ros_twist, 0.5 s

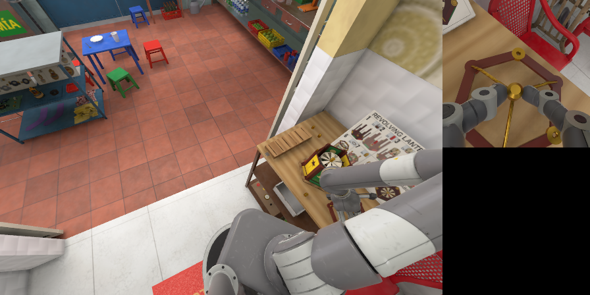R 412 -296 99, 1 -70 -72, -99 -8 7, 15, tips 0 -22 176, 30 120 162, 0 16 178, -30 119 162. Base. Camera 23 184 924, 47 22 -86, 41 -91 -1

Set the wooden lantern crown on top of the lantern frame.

twist: {linear: {x: 0.032, y: 0.027, z: 0.207}, angular: {x: 0.13, y: 0.02, z: 0.46}}
gripper: {position: 0.000}
thumb: {thumb_x: 0.000, thumb_y: 0.011, thumb_z: -0.004}
index: {index_x: 0.000, index_y: -0.012, index_z: 0.010}
middle: {middle_x: 0.000, middle_y: -0.018, middle_z: -0.008}
ring: {ring_x: 0.000, ring_y: -0.022, ring_z: 0.015}
cmd_vel: {linear: {x: 0.000, y: 0.000}, angular: {z: 0.000}}
